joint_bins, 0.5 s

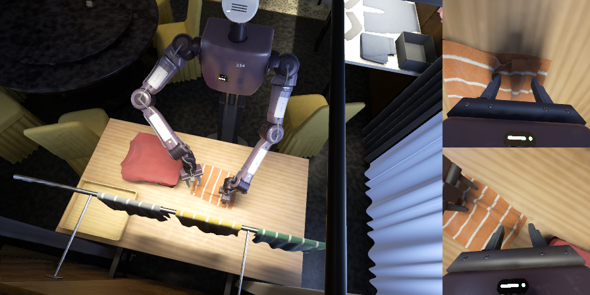R joints 55 34 -92 82 -42 -27 -88, 505 -104 901, 27 18 -95, 52 -86 -1, 52. L joints 44 4 -61 31 -53 -35 0, 516 77 815, 0 -6 -100, 100 -1 0, 65. Torso joints 939. Base. Camera 942 78 2265, -45 -5 -89, -20 98 4

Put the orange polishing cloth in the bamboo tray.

128 128 128 129 128 128 128 121 100 175 143 235 115 100 193 161 128 128 128 128
